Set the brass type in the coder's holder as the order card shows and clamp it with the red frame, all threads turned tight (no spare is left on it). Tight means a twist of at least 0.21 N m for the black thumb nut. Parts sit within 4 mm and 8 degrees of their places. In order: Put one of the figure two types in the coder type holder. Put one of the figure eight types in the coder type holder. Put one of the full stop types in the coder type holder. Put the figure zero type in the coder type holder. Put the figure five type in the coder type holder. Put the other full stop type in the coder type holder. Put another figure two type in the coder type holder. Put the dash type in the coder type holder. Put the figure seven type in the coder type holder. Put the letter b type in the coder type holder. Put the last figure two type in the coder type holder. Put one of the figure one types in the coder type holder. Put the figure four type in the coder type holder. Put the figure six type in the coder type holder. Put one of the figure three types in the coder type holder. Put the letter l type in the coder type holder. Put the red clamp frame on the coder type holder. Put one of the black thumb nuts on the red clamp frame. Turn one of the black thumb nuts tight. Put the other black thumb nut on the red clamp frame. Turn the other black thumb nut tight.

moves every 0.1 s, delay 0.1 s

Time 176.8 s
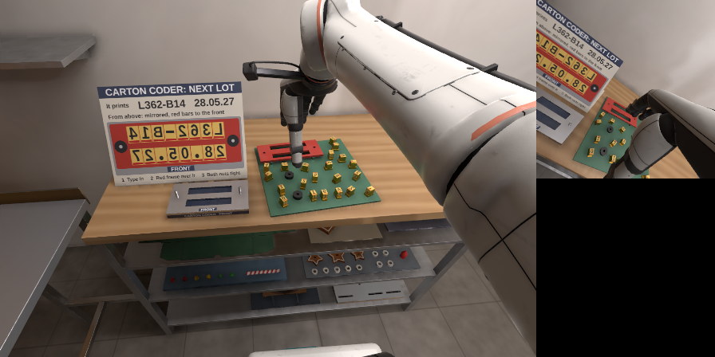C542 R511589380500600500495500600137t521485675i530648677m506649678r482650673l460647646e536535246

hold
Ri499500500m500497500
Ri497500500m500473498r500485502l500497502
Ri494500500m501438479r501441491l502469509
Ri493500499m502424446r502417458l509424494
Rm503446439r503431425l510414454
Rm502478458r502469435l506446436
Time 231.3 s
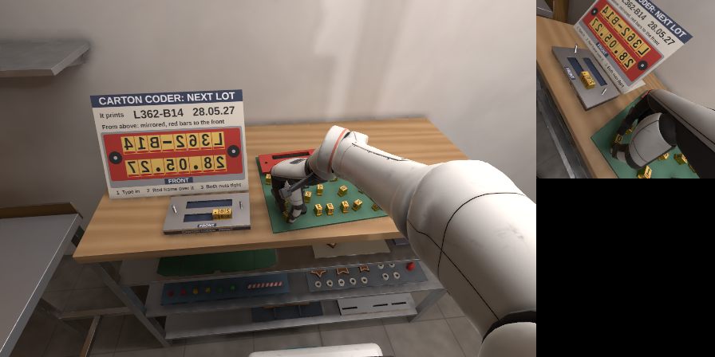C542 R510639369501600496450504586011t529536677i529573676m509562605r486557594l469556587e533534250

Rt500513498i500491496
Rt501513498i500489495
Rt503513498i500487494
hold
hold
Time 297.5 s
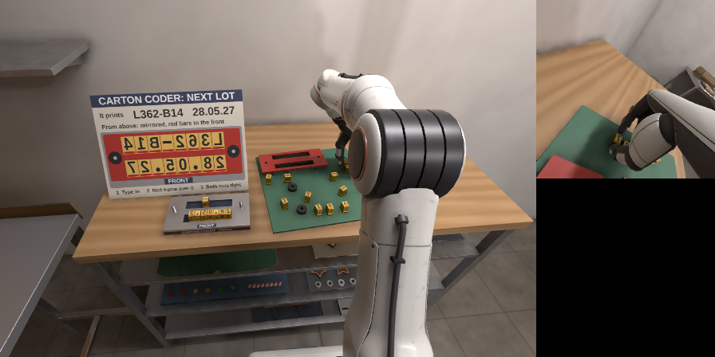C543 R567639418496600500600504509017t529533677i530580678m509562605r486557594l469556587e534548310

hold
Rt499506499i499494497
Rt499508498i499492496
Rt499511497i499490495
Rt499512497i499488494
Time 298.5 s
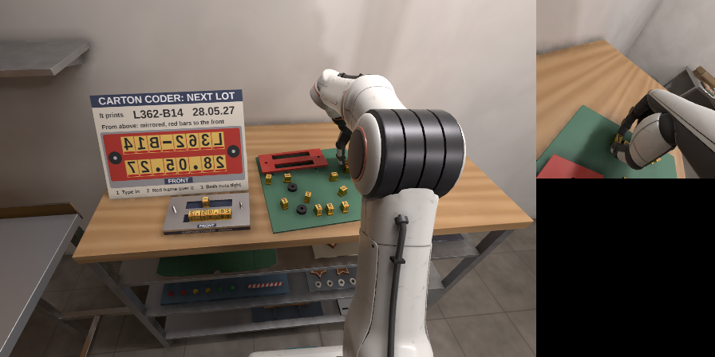C543 R567639418496600500600504509010t529536677i529572675m509562605r486557594l469556587e534548310

R500489499
R499478498
R489470495500497500500
R477470490500493501500
R465477485500489501500
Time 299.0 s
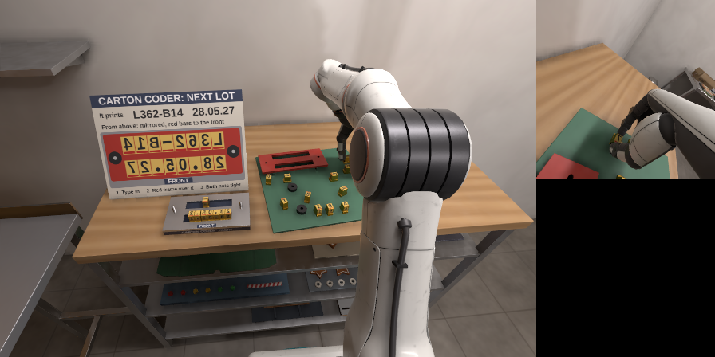C543 R565631417496600500599504510010t529536678i529572675m509562605r486557594l469556587e533546307

R457487481499486501500
R454492480499484502500
R454494480499484503500
R453496479499483503500
R454497479499483502500
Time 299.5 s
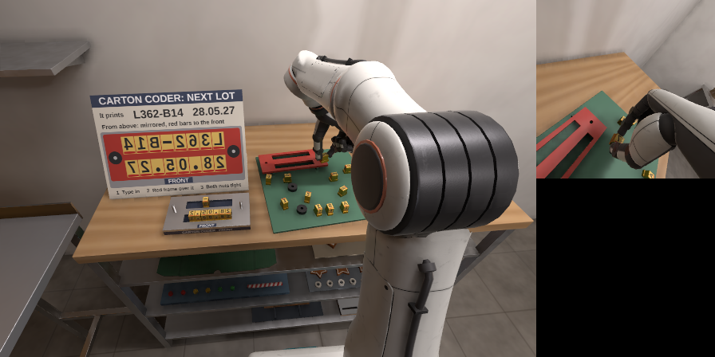C543 R542624408494600498593507536010t529536678i529572675m509562605r486557594l469556587e529539292

R453497479499482502500
R454497480499482503500
R455498481499482503500
R456498482499482503500
R457498482498482503500
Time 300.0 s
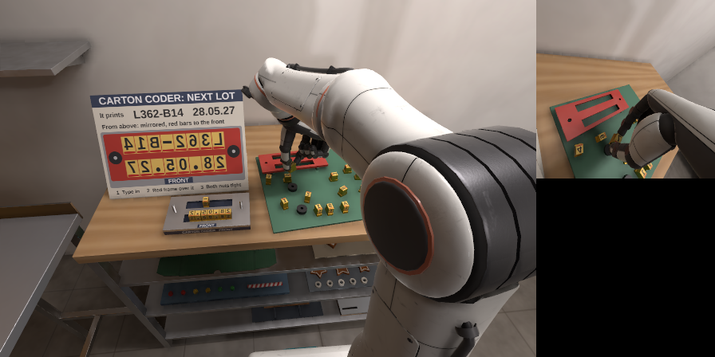C542 R513623396493600494573510568010t529536678i529572675m509562605r486557594l469556587e528535277

R458499482498482502500
R458500482498482502500
R456501482498482502500
R455501482498482503500
R454501481498482503500
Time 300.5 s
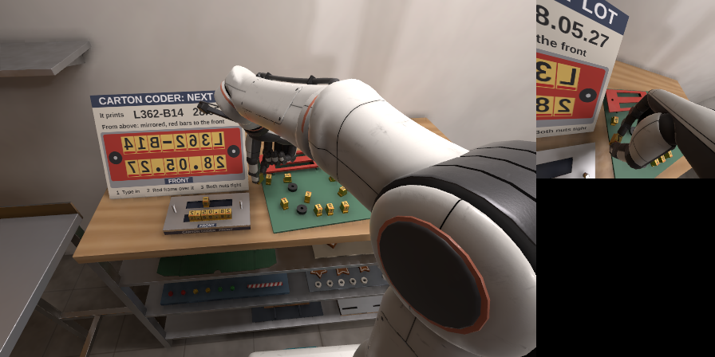C542 R489623386494599488546513588010t529536678i529572675m509562605r486557594l469556587e528534272

R454502480498483502500
R453503481498483502500
R453504481498484502500
R454505481498484502500
R453505480498484502500
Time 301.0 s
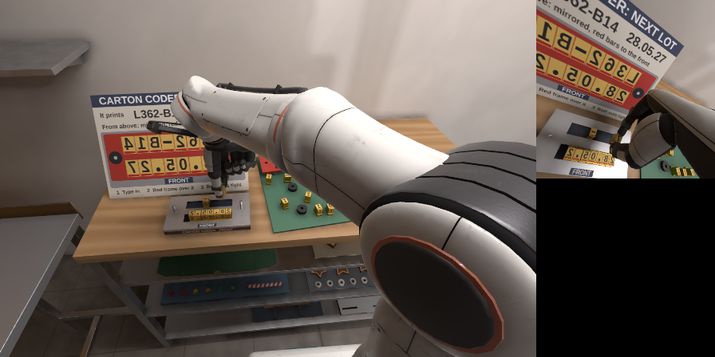C542 R466625377498599484518516597010t530536678i529572675m509562605r486557594l469556587e525534272

R455505482498486502500
R464504486498489501500
R475502490498492501500
R488501495499496502500
hold
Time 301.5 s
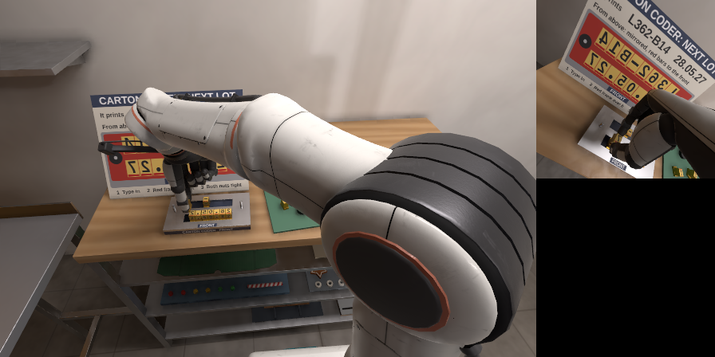C542 R444627368502598480493520598010t530536678i529572675m509562605r486557594l469556587e520536276

hold
hold
hold
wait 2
R502499500
hold
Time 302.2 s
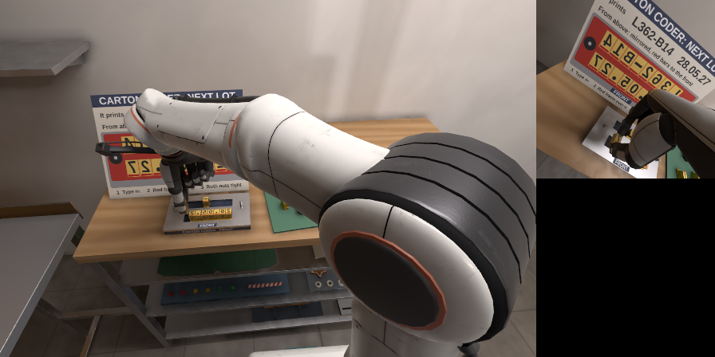C542 R443628368501598480493520598010t530536678i529572675m509562605r486557594l469556587e520536276

hold
hold
R500503500497498500500
R500509501495497500500
R501514501496498500500
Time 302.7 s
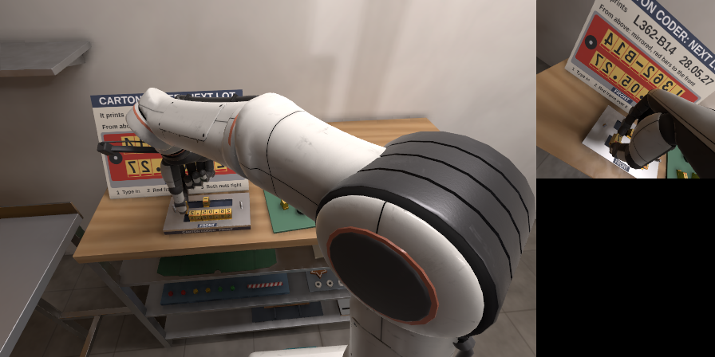C542 R443629368501597477491523597010t530536678i529572675m509562605r486557594l469556587e520536276

R501514499
R501512499
R501510499
R501505500
R501501500
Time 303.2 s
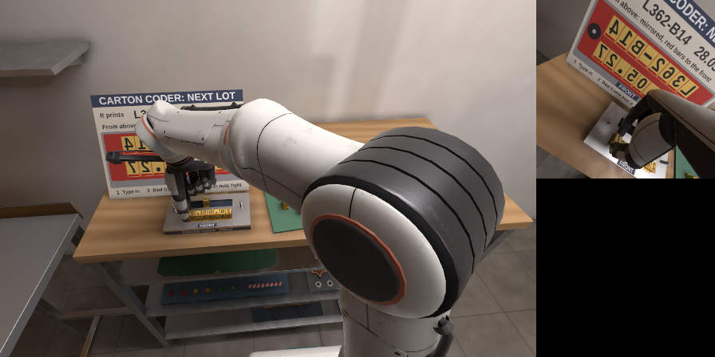C542 R444636368502597475490525596010t530536678i529572675m509562605r486557594l469556587e517537279

R501499501
R501499502
R501500501502500500500
R501500499504500500500
R501500497506500501500
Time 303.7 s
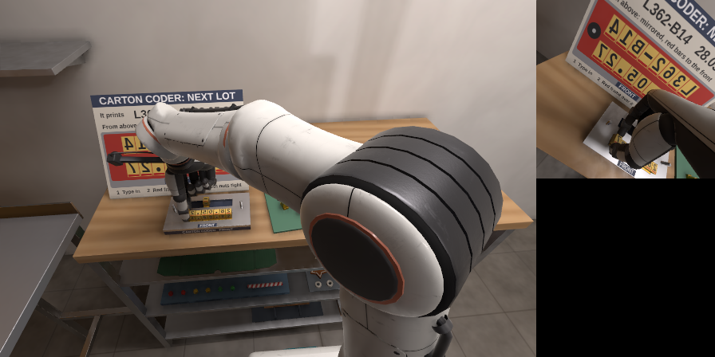C542 R443637368502597477490523597010t530535678i529571674m509562605r486557594l469556587e518536279

R501500496508500501500
R501500496508500500500
R501499496506500500500
hold
hold
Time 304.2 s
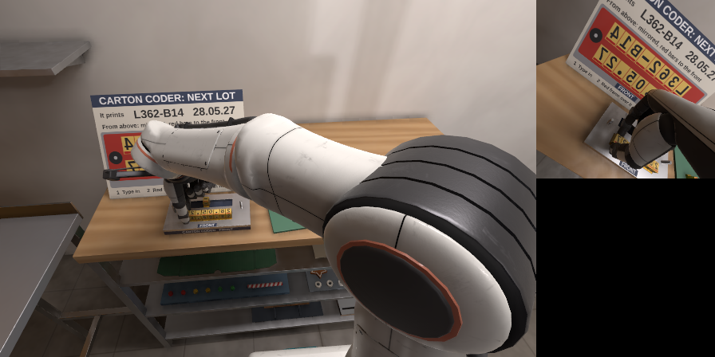C542 R443637367501599488490512599010t530535678i529571674m509562605r486557594l469556587e521535274

hold
Rt502493500i500509503
Rt504488499i500510502
Rt504484499
Rt500495500i500506502
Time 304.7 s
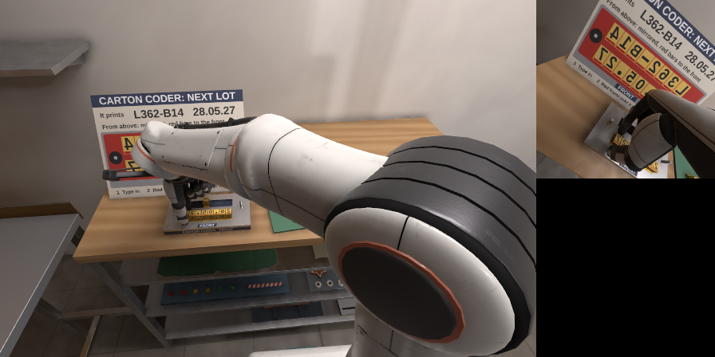C542 R443637367501599488490512599025t533524677i529580676m509562605r486557594l469556587e521535274

Rt497505500i501501501
Rt496510500i501499501
Rt497508500
hold
hold
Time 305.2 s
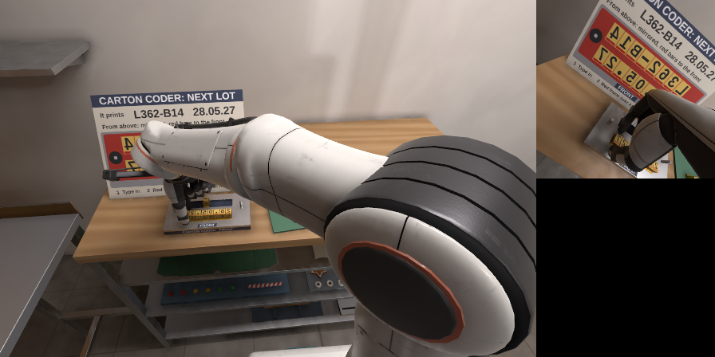C542 R443637367501599488490512599019t529532677i530581678m509562605r486557594l469556587e521535274

hold
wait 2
R501488499
R504477500501501500500
R519475506501505500500
R536479513501511500500
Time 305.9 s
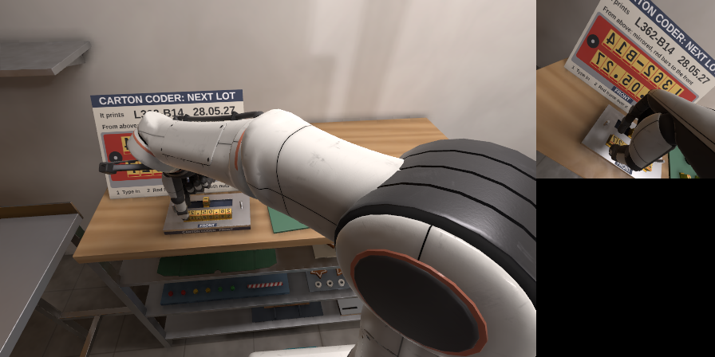C542 R447629369501599489494511599018t529532677i530580678m509562605r486557594l469556587e524535272

R546487516500514500500
R550492518501516500500
R552496518501517500500
R553497518501518499500
R553498518501519498500
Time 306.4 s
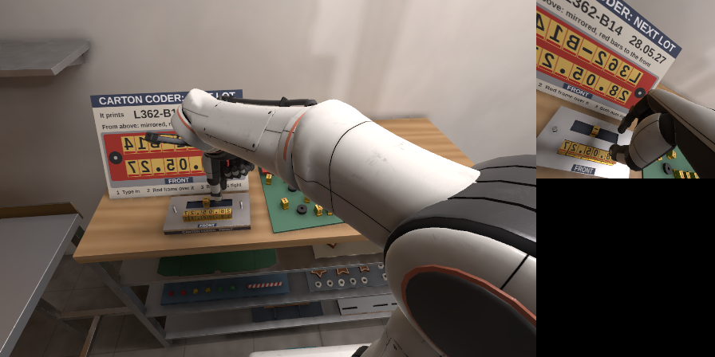C542 R473625378496599491523510597018t529533677i530580678m509562605r486557594l469556587e529534268

R551498518501519498500
R551499518501519498500
R549499517501519498500
R547500516501519498500
R546500516501520498500
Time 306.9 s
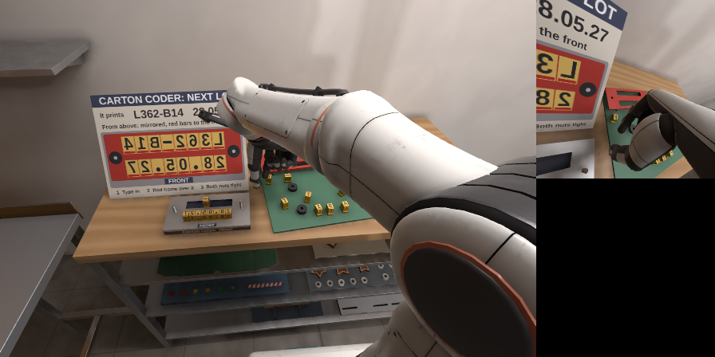C542 R498625387494600493554509584018t529533677i530580678m509562605r486557594l469556587e530534269

R545500516501519498500
R546501516501519498500
R547502516501519498500
R549503517501519497500
R550503518500519498500
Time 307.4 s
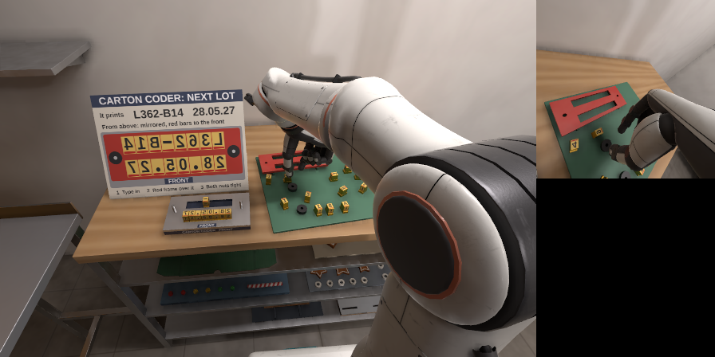C542 R523625396493600496580507559018t529533677i530580678m509562605r486557594l469556587e529535276

R551504518500519498500
R552505518501519498500
R551505518501518497500
R550505518500516497500
R549506517500516498500
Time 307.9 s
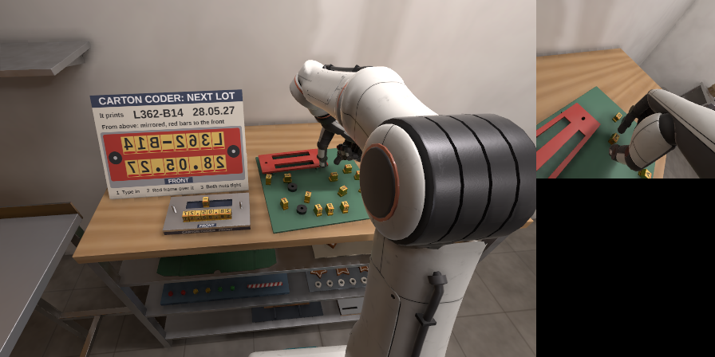C542 R551627405495600498596505528018t529533677i530580678m509562605r486557594l469556587e530538290

R538506513501512498500
R526504509501508498500
R514501504
R505500501
hold
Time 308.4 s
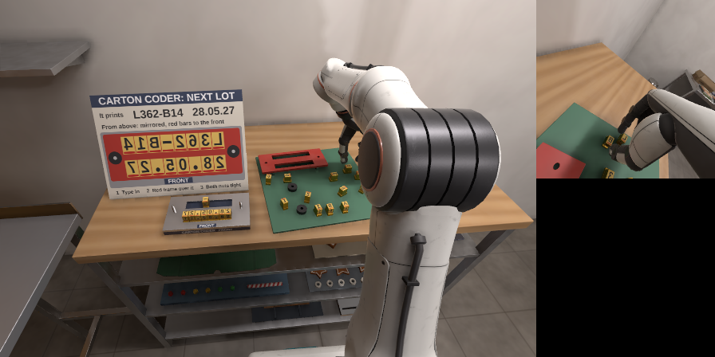C543 R566630411496600499599504512018t529533677i530580678m509562605r486557594l469556587e533543301

hold
R500499499500501500500
hold
R500502500
R499506503501500500500
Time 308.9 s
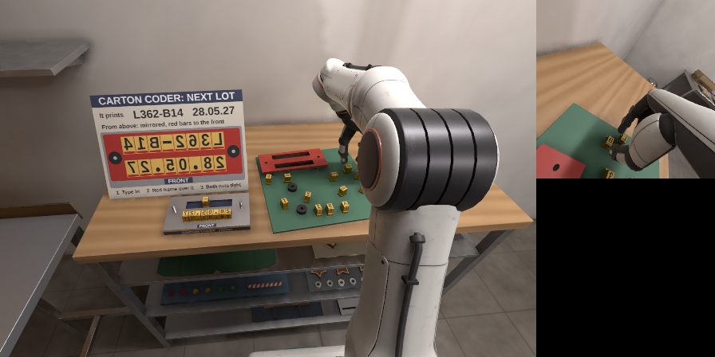C543 R566630411496600499599504511018t529533677i530580678m509562605r486557594l469556587e533543302

R499511503
R500514501
R501514500
R502513499
R502509499
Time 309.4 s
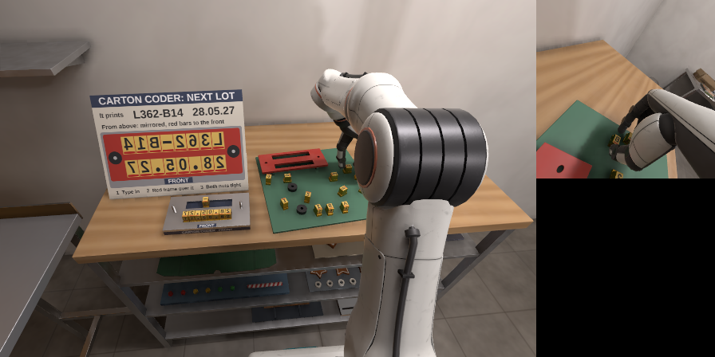C543 R566637412496600500599504512018t529533677i530580678m509562605r486557594l469556587e533544304

hold
hold
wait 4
R500499498
hold
R500499499
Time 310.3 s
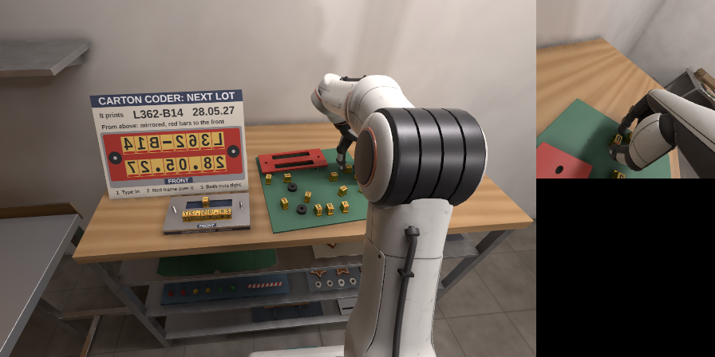C543 R567639412496600500599504512018t529533677i530580678m509562605r486557594l469556587e533544304

hold
Rt500506500i500490497
R500499499
hold
Rt499506499i499494497
Rt499509498i498492496
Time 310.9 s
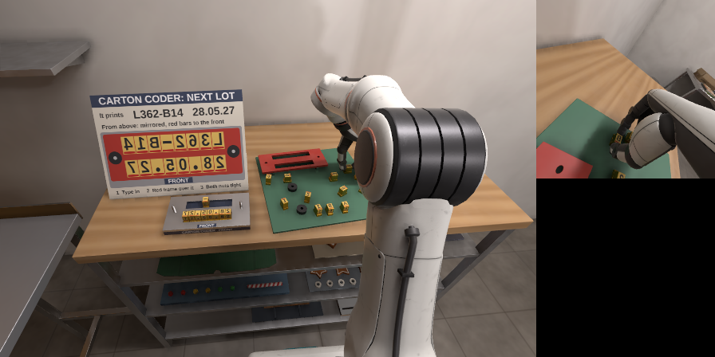C543 R567639412496600500599504512011t529536678i530573676m509562605r486557594l469556587e533544304

Rt499511497i498491495
Rt500513497i499488495
Rt502513497i500487494
Rt504513498i501488495
hold
